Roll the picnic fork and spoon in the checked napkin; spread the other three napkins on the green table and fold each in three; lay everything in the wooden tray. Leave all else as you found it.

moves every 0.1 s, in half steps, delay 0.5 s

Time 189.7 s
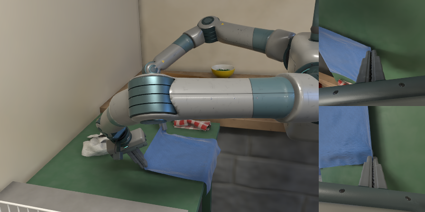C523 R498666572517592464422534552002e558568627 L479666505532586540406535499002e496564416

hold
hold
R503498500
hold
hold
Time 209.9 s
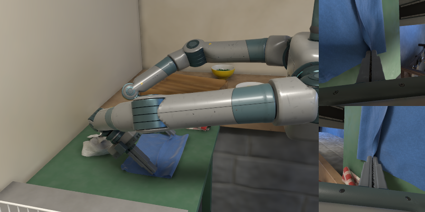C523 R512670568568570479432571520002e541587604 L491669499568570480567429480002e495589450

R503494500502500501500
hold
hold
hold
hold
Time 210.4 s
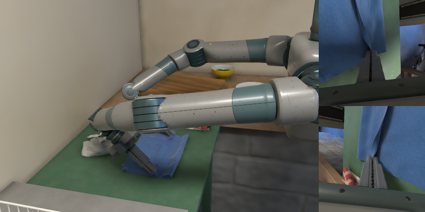C523 R512669568568570479433571520014e541587605 L491669499568570480567429480012e495589450

hold
hold
R490494503 L492496501
R481492506 L479492504
R471490508 L471490508
R468490509 L468488509
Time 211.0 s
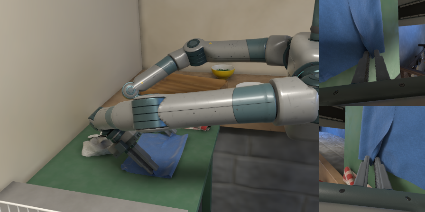C523 R512669568568571480432571520014e541587605 L492669499568570480567429480014e495588450

R468488509 L470488510
R471488508 L471488508
R481490506 L481492506
hold
hold
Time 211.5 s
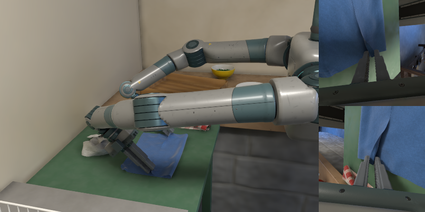C523 R508668569568571479432571520014e540587602 L488668500568570480567429480014e495589453

R503498500
hold
hold
hold
R489488504505500514526 L488488503504500515526
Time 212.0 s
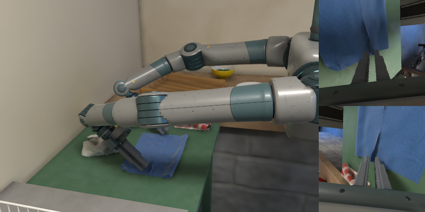C523 R503666570568571479432571520014e537589596 L483666502568570480567429480014e496591460

R473476510508500529500e508446526 L472476507508500529500e487444470
R460466513513500540500 L460466510513500540500
R458464513513500545500 L458464513515500544500
R456466512513500545500 L456466515515500544500
R455470513512500544500 L455468513513498545500
R455476513513500542500 L455474513513498542500
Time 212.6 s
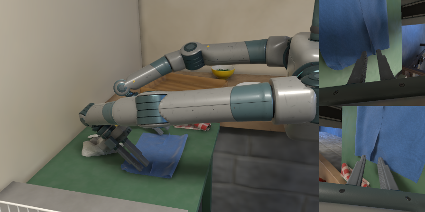C523 R501665571563575481428566522040e538585598 L480665502564575481572434479040e496587457

R455480513511500541500 L456480512513500542500
R458486513511500541500 L459486511513500540500
R458490513511500541500 L460490513513500540500
R458492513511500541500 L460492513513500540500
R460492510511500538500 L462492514513500540500
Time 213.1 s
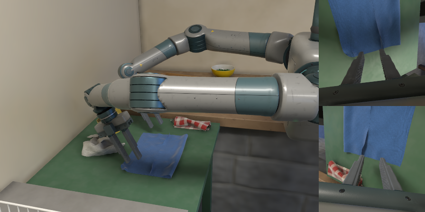C523 R491659574537592489411538526040e543569608 L471659505537592489589462474040e494571446

R472492507507500528500 L474494508510500527500
R486494502
L497498500
hold
hold
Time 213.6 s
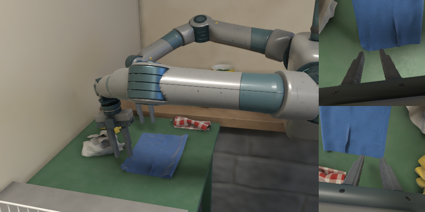C523 R483657577511599497405511528040e548563613 L463657507511599497595488472040e494564439

R503498500
hold
hold
R504498501 L504496498
hold
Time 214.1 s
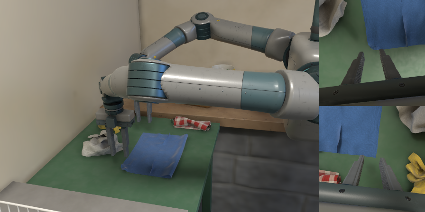C523 R480657577502600499404502528040e550560616 L460656509502600500596498472040e495561436

hold
R503496500
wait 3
R501518498e488512489 L502520504e498512516
R498540499 L501540508
R498558499 L502558511
R496560499 L500560513
R498546499 L501546508
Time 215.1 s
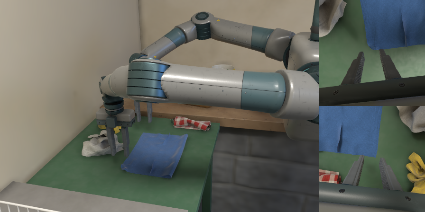C523 R480656577502600499404502528040e550560616 L460656508502600500596498472040e495561436

R501530498 L502532504
R503520500 L503520500
R503516500 L504518498
R503516500 L503518500
R501516498 L501516498
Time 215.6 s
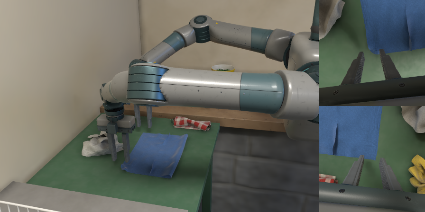C523 R479666577502600499404502528040e548565614 L460666510503600500596497472040e494567440

R503512500
hold
R503500500
L503498500
hold
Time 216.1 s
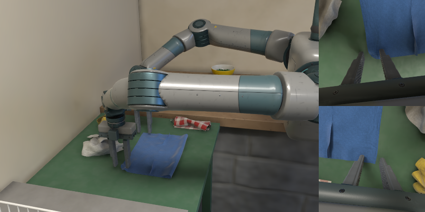C523 R479670577502600499404502528040e547568614 L460671511503600500596498472040e494569440

hold
hold
hold
L500498500
hold
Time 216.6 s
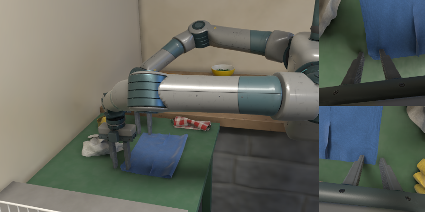C523 R479672577502600499404502528040e547569614 L460672511502600500596498472040e494570440

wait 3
L504500498
R503500500 L504502498
R503502500 L503504500
L503506500
L503506500
R501500498 L503508500
R501502498 L503506500
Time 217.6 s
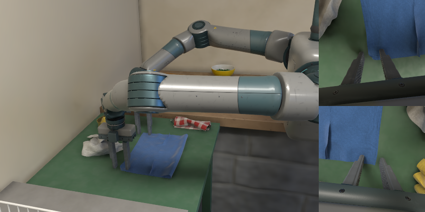C523 R479672577502600499404502528040e547569614 L460672511502600500596498472040e494570441

hold
hold
hold
R501502498500500500495 L503504500500500500495
hold
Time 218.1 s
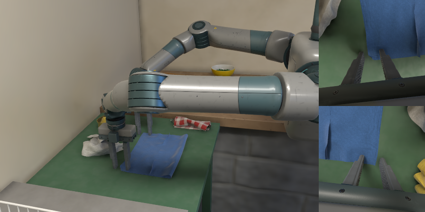C523 R479672577502600499404502528040e547569614 L460672511502600500596498472040e494570441

R501502498500500500495 L501504498500500500495
R501502498502500501495
L501504498502500501495
R500502500502500501495
L501504498502500501495
R500502500500500500495
L500506500500500500495
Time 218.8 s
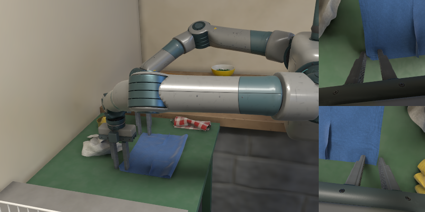C523 R479672577502600499404503528030e547569613 L460672511503600499596497472031e494571441

R503502500499500502495
L501506498500500500495
R501502498500500500495 L501504498
R500502500500500500500 L501504498500500500496
R500502500500500500497
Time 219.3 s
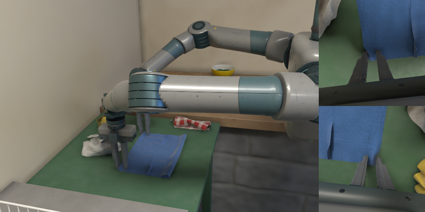C523 R479672577502600500404502528021e547569613 L460672511502600500596498472017e494570441

L501506498500500500497
R503504500500500500497
L504506498500500500497
R503502500 L504504498
hold
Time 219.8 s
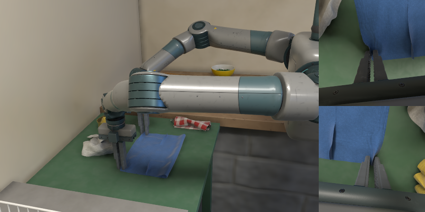C523 R479672577502600499404502528007e547569613 L460672511503600500596497472008e494571441

R503502500500500500497 L504504498500500500505
R503504500 L504506498
hold
R503502500500500500505 L504504498
hold
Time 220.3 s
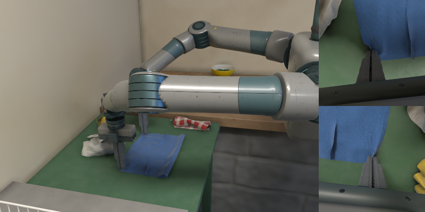C523 R479672577502600499404502528002e547569614 L460672511502600500596498472002e494570441

hold
R503504500
L504506498
R503502500
hold
L504504498
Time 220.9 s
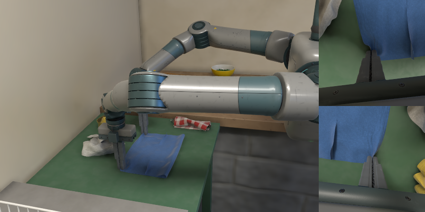C523 R479672577502600499404502528002e547569614 L460672511502600500596498472002e494570441

R503504500
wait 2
R507492498502500507500 L507492498501502506500
R511480496503500512500 L512482497503502512500
R515468494505500516500 L515470496505502516500
R518460493505500516500 L516460495505500516500
R519458492505500516500 L518460496505500516500
R519460492505502516500 L516462495505500516500
R523464492505502516500 L523466492505500516500
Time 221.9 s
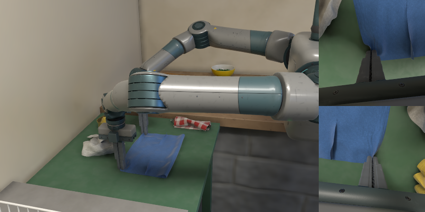C523 R479672577502600499404502528002e547569614 L460672511502600500596498472002e494570441

R530464490506500519500 L530466490506500519500
R540466487506500519500 L538466489507500520500
R544466485506500522500 L540466487507500520500
R546472485507500520500e526482522 L544472488507500520500
R548478486507500520500e525502526 L545480487506500519500
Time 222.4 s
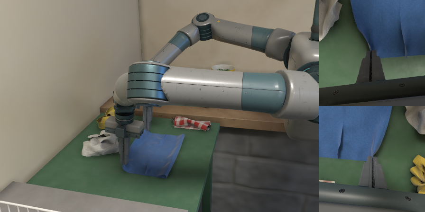C523 R483664576488599504405488529002e553559619 L463665510488599504595512472002e495560433

R548482486507500520500e524510528 L546484485504500521500
R551486486507500520500e519510522 L546486485504500521500
R550492483507500520500e514508515 L548492483506500522500e502492491
R550498483506500522500e509512512 L549498485507500520500e499504494
R550502483506500522500 L549502485507500520500e497512498
